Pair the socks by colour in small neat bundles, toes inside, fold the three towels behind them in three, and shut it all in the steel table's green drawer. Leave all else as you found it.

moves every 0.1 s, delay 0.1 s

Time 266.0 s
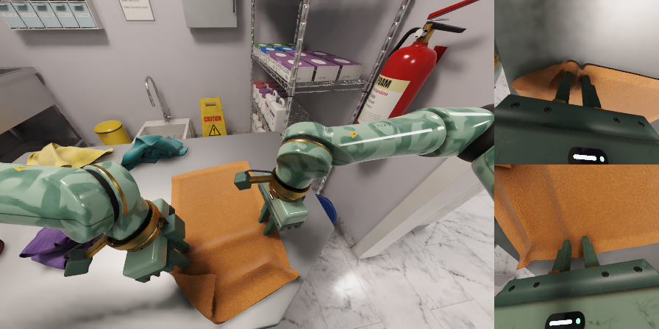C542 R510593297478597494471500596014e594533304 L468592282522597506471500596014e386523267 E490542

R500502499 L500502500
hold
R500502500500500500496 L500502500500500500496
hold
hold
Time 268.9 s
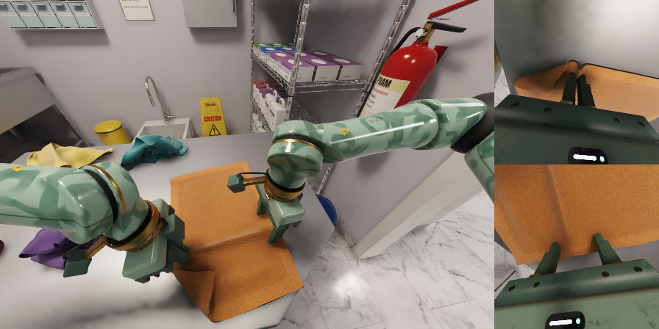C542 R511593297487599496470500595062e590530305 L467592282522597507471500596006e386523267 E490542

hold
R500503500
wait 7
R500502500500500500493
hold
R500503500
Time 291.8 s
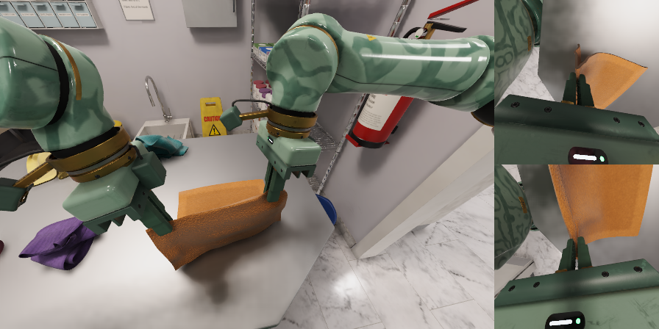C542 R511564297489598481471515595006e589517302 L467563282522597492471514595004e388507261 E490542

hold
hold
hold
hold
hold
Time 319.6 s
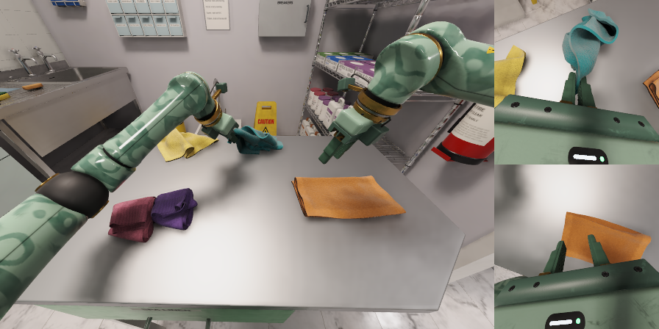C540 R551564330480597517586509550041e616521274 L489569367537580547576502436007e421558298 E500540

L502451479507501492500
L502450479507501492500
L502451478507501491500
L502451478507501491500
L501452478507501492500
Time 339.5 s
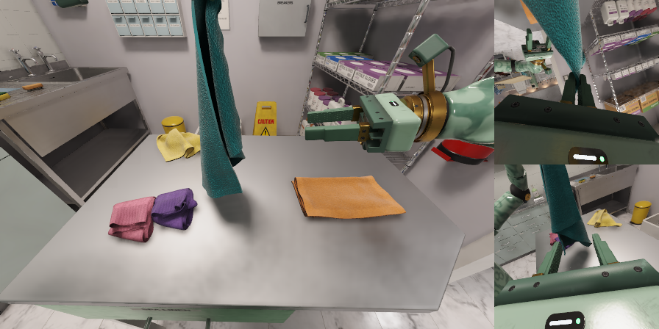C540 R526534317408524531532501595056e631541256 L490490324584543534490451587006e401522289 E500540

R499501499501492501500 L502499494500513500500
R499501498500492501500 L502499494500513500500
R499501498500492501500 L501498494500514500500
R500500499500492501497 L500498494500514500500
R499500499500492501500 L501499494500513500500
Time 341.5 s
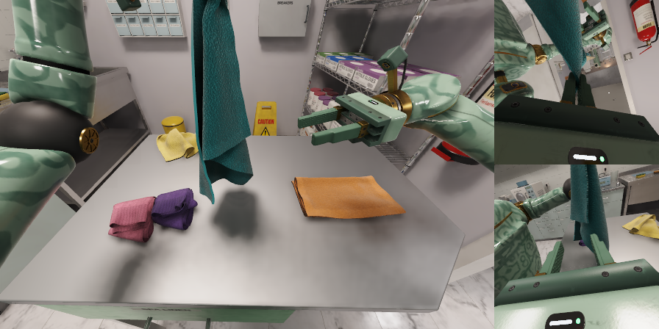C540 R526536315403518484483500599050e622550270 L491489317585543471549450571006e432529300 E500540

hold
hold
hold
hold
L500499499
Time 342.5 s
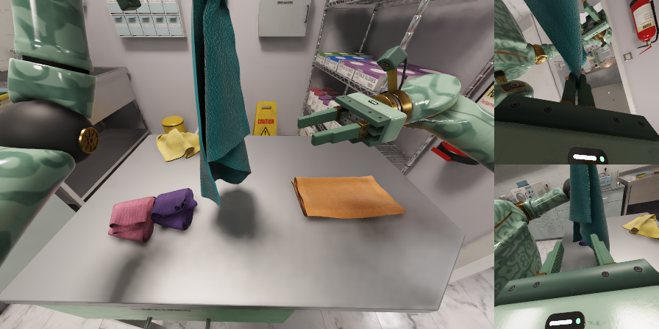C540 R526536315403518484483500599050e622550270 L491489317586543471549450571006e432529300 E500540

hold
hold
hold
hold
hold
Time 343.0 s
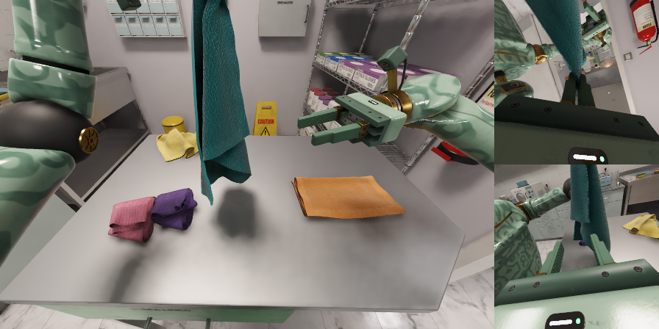C540 R526536315403518484483500599050e622550270 L491489317585543471549450571006e432529300 E500540

hold
hold
hold
hold
hold
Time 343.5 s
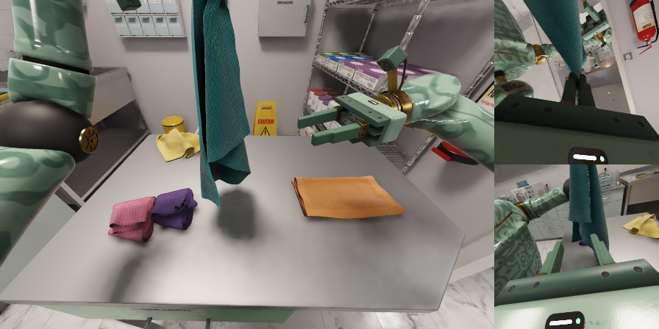C540 R526536315403518484483500599050e622550270 L491489317585543471549450571006e432529300 E500540

hold
hold
hold
hold
hold
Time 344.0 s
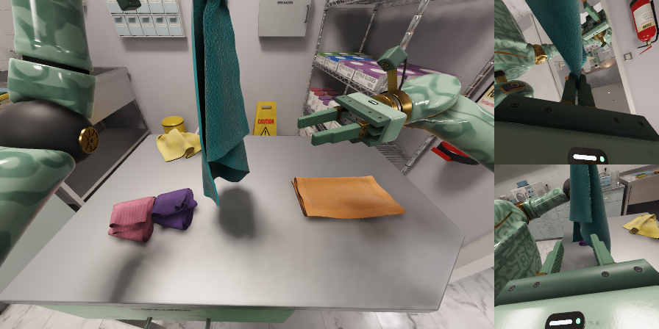C540 R526536315403518484483500599050e622550270 L491489317586543471549450571006e432529300 E500540

hold
hold
hold
hold
hold
R487499503500495501494
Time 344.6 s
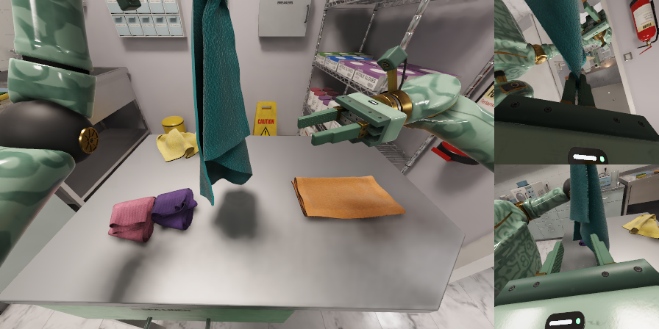C540 R526536315403518484483500599050e622550270 L491489317586543471549450571006e432529300 E500540

R474499507499489503488
R467500509498486504500e466502535
R468499509499487504494
R469498508499487504500
R471498507499488503500
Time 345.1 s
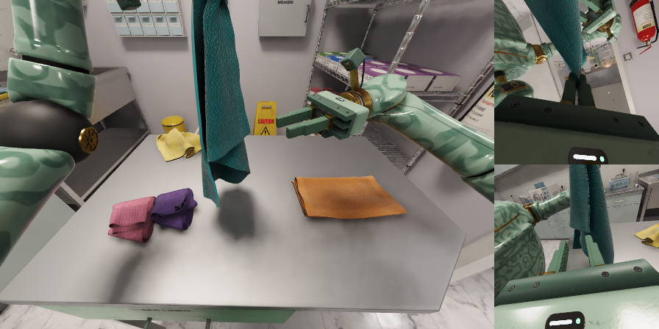C540 R514536319407512467467500594032e609550283 L491489317586543471549450571006e432529300 E500540

R481499504499492502500
hold
hold
hold
hold
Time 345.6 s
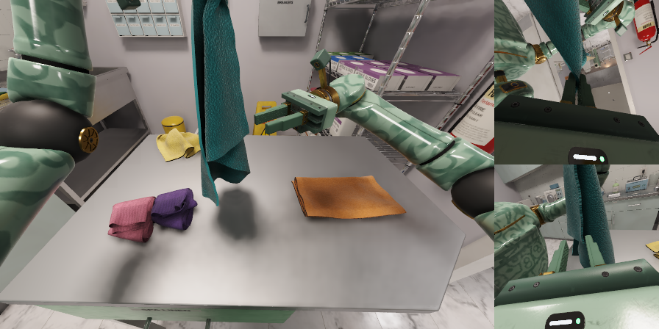C540 R506536321411509455455500589032e598551290 L491489317585543471549450571006e431529300 E500540

hold
hold
hold
hold
hold
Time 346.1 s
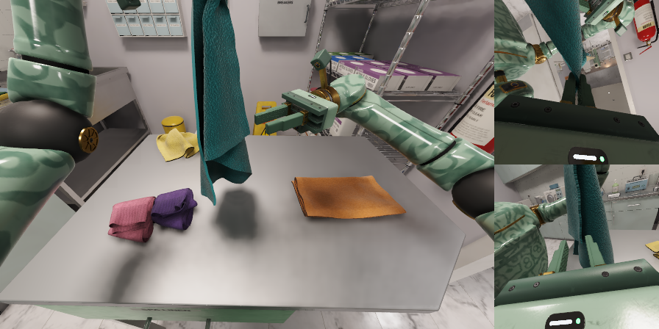C540 R506536321411509456455500590032e598551290 L491489317586543471549450571006e432529300 E500540

hold
hold
hold
hold
hold
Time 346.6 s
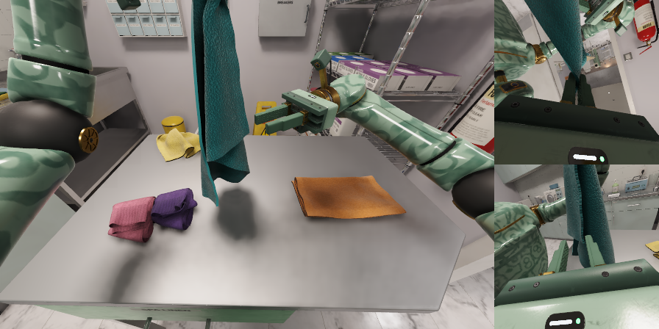C540 R506536321411509456455500590032e598551290 L491489317586543471549450571006e432529300 E500540

hold
hold
R496500499
R492501499
R489501497
R487501496
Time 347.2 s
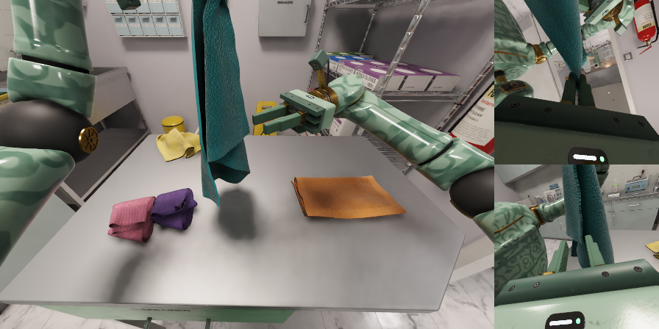C540 R505536321411509456455500590032e597551291 L491489317585543471549450571006e432529300 E500540

R486501494
R486501494
R488500493
R490500493
R492500494501501501500
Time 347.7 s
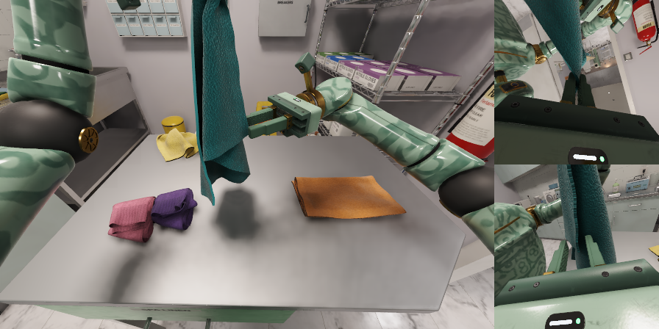C540 R498537318411509455455500589032e595552292 L491489317586543471549450571006e432529300 E500540

R494500495
R497499496500500500500
R499499498
hold
hold
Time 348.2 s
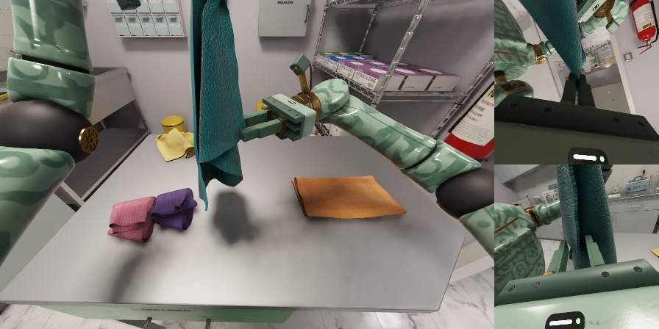C540 R495537316411509456456500590032e594553292 L491489317586543471549450571006e432529300 E500540

hold
R499499500500500500488
R499499500500500500475
R499500500
R499500501
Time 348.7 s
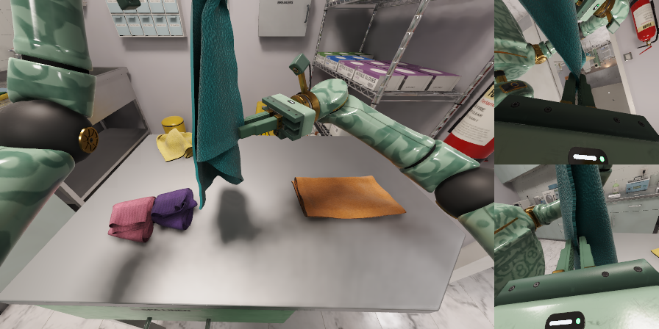C540 R495537317411509456456500590005e594553292 L491489317586543471549450571006e432529300 E500540

R499499501500500500495
R500499500
hold
hold
hold
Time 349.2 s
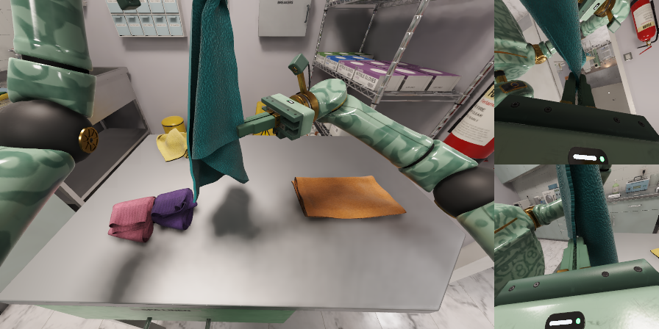C540 R495537317411509456456500590003e593553293 L491489317586543471549450571006e432529300 E500540

hold
hold
hold
hold
hold
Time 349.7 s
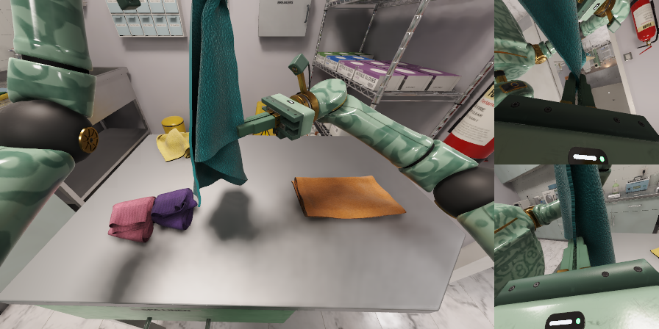C540 R495537317411509456456500590003e593553293 L491489317586543471549450571006e432529300 E500540

hold
hold
hold
hold
hold
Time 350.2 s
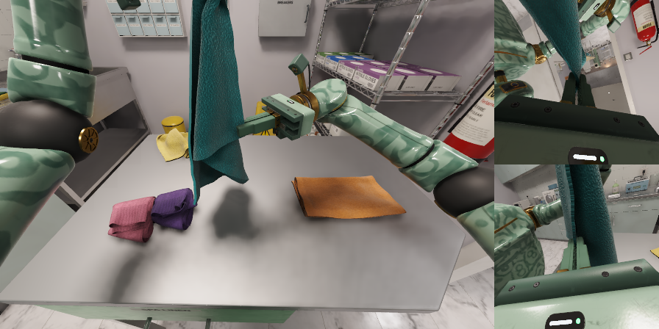C540 R495537317411509456456500590003e593553293 L491489317586543471549450571006e432529300 E500540

hold
hold
R504497502502503499500 L497499502500498500500
R510495505504506497500 L494499506500496500500
R515492508506509496500 L491500509500495500500
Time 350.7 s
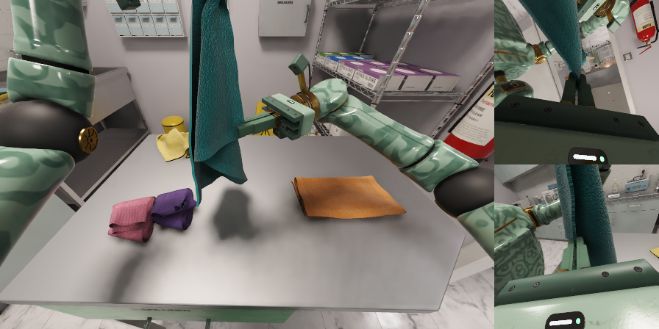C540 R495537318410509457457499590003e594552292 L490489317586543472549450572006e431529300 E500540

R517490510507510495500 L489500511501493501500
R518489511508511495500 L489500512501492502500
R518488511508511495500 L490500511501493501500
R518487511508511494500 L492501511501494501500
R518486511508511493500 L492501511501494501500
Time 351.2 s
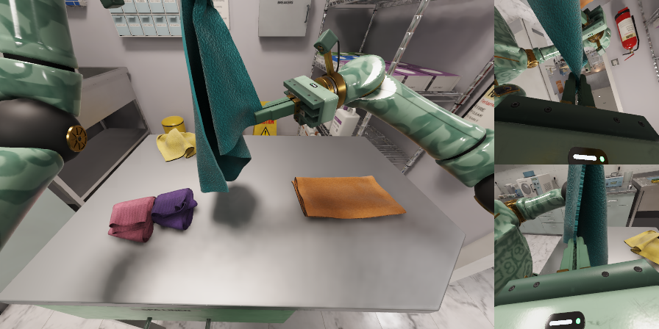C540 R504532323405521476473491596003e603546288 L485489323588544482541450577006e428529300 E500540

R518485510507511492500 L492501511502495501500
R518484509507511492500 L493502510502496500500
R518484509507511491500 L494503509502497500500
R518483509507510491500 L494504509502497501500e494500499
R517481509506510491500 L495504509503497501500e494499499
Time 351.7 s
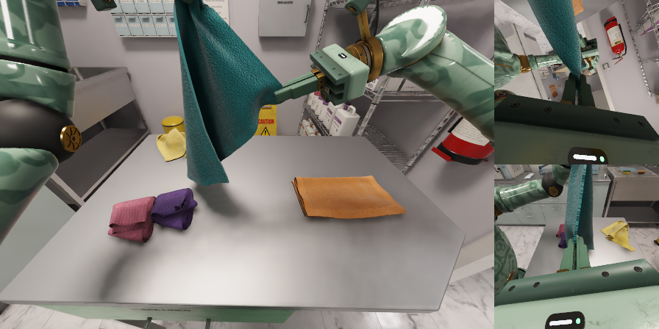C540 R513525329407537498490481598003e610535283 L482490329589545490535448578006e426529299 E500540

R515480509506510491500 L495504509
R513479509506510491500 L496504509502498500500
R511479509506510490500 L497504509502497500500
R509478509504510489500 L497504508502497500500
R508477508503509489500 L497503508502498500500
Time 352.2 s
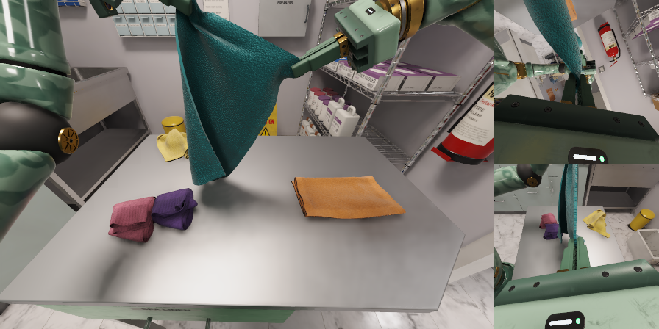C540 R521515334416551518503471596003e611523279 L480493334588546496532446578006e424530299 E500540

R508475507503509488500 L498503508502498500500
R508474507503509488500 L498503508501498500500
R506474506502508489500 L498503507501497500500
R505477506502507490500 L498503506
R504481505502506492500 L498503504501498501500
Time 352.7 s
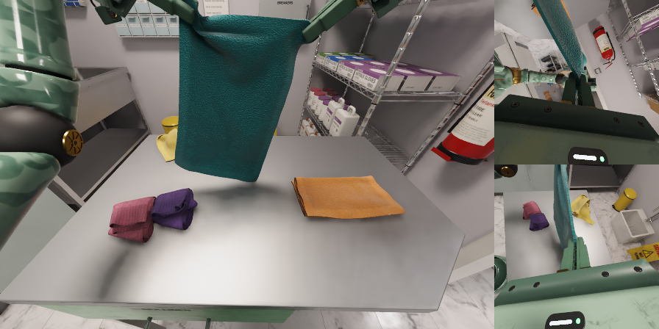C540 R524502338432566532511465593003e604507278 L479495339589546500529444577006e425531300 E500540

R503485503502505494500 L499502503
R502491501 L499500501501499500490
hold
hold
L500500500
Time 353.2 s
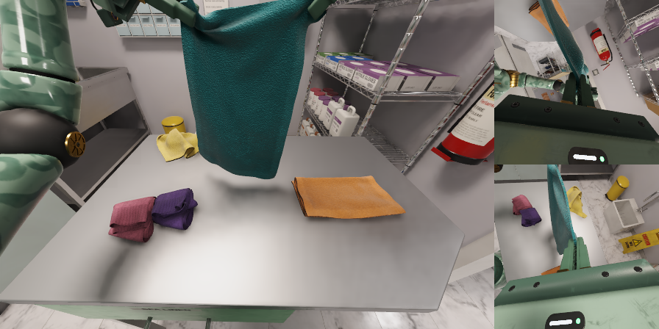C540 R526496340440571538514462592003e599500277 L479496340589546503528443577005e425532300 E500540

R500499499
hold
hold
hold
hold
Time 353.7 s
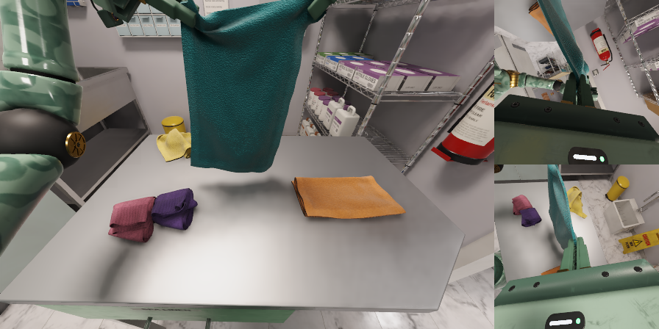C540 R526496340440571538514462592003e599500277 L479496341589546502528443577005e425532300 E500540

hold
hold
hold
hold
hold
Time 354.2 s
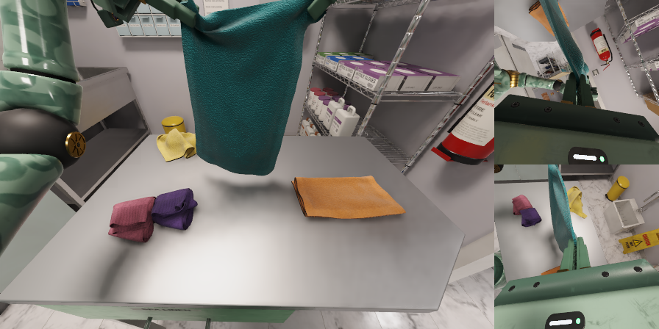C540 R526496340440571538514462592003e599500277 L479496341589546502528443577005e425532300 E500540

hold
hold
hold
hold
hold
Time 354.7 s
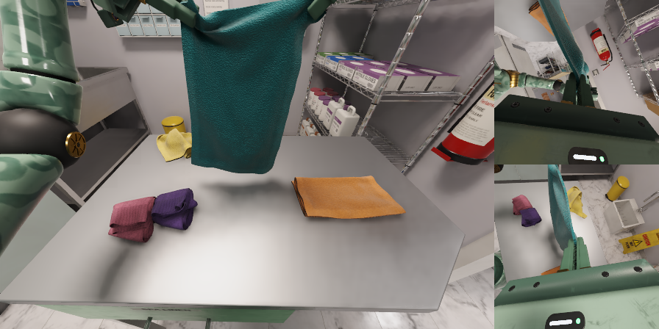C540 R526496340440571538514462592003e599500277 L479496341589546502528443577005e425532300 E500540

hold
hold
hold
hold
hold
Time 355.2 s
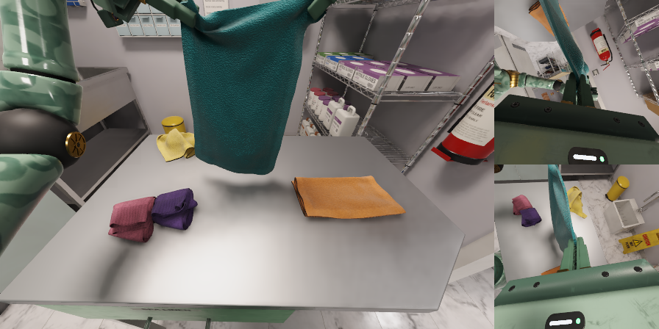C540 R526496340440571538514462592003e599500277 L479496341589546502528443577005e425532300 E500540

hold
hold
hold
hold
hold
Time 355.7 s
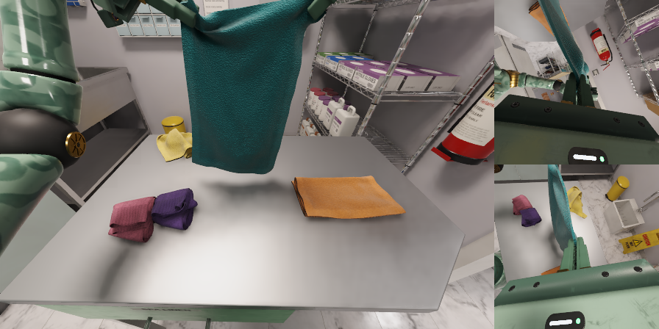C540 R526496340440571538514462592003e599500277 L479496341589546502528443577005e425532300 E500540

hold
hold
hold
R501499508502501499500 L500501507502499501500
R502499517505502499500 L501503516504497501500
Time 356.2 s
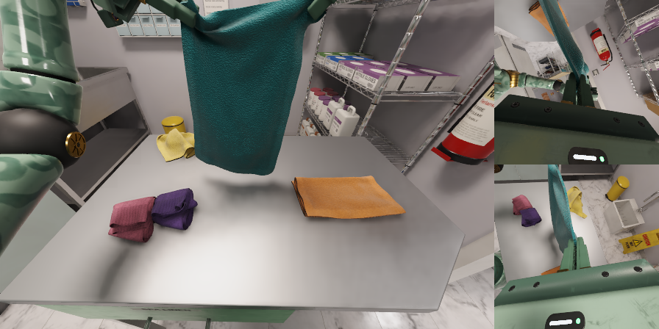C540 R526496340440571538514462592003e599500277 L479496341589546502528443577005e425532300 E500540

R503500524507504499500e495499503 L503507523507496501500
R504501527509504498500e496500502 L503511527509495501500
R504502526510504498500 L502513526509494502500
R504504524510504498500 L501515525510493502500e514512503
R503508521508504498500 L502518523510495502500
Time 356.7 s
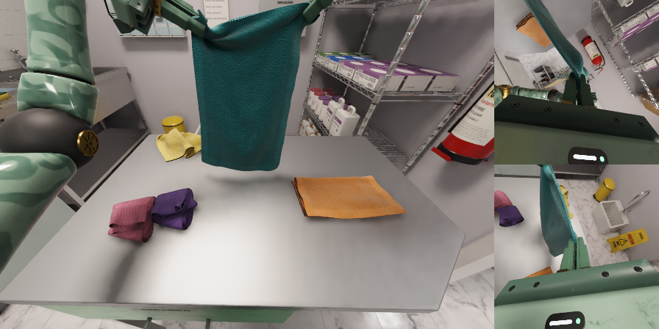C540 R527497352445567549517451586003e596500279 L480501352587547513524435572005e431532301 E500540

R503513517505503498500 L502521520509496502500
R502520512503502498500 L501524514507498502500
R502523505501501498500 L500525507506499503500
R502524494499500498500 L500524497505501503500
R501523485497500499500 L499522487504503503500
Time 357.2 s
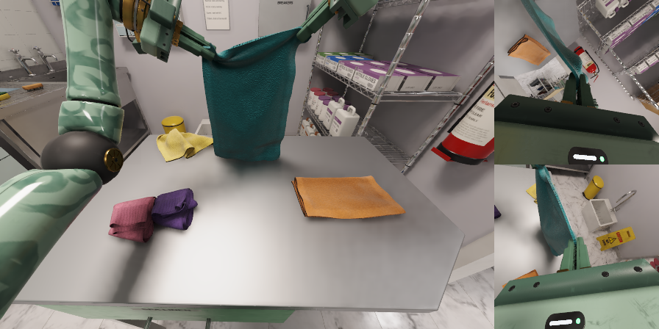C540 R528506360449565556518444581003e598505281 L481512361585547525523426563005e435542301 E500540

R500523479496499499500 L498522481502504503500
R500522476495499499500 L499521479502504503500
R501522476495499499500 L499521479501504503500e493525496
R501522477496499499500 L499521479501504503500e494523495
R500522478496499499500 L499521480501505503500
